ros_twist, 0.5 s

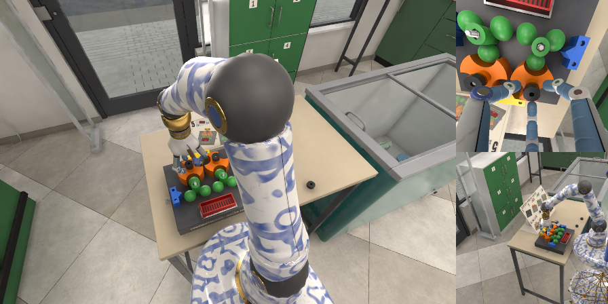R 446 103 120, 0 -1 -100, 33 95 0, 42, tips 0 -29 146, 25 15 146, -25 14 147. Base. Head -21 51. Camera 11 124 693, 59 -22 -78, -35 -94 0

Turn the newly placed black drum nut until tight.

twist: {linear: {x: -0.001, y: -0.001, z: 0.001}, angular: {x: 0.00, y: 0.01, z: 2.16}}
gripper: {position: 0.028}
thumb: {thumb_x: 0.000, thumb_y: 0.017, thumb_z: 0.001}
index: {index_x: -0.016, index_y: -0.009, index_z: 0.001}
middle: {middle_x: 0.009, middle_y: -0.005, middle_z: 0.001}
cmd_vel: {linear: {x: 0.000, y: 0.000}, angular: {z: 0.000}}
head: {pan: 0.00, tilt: 0.00}
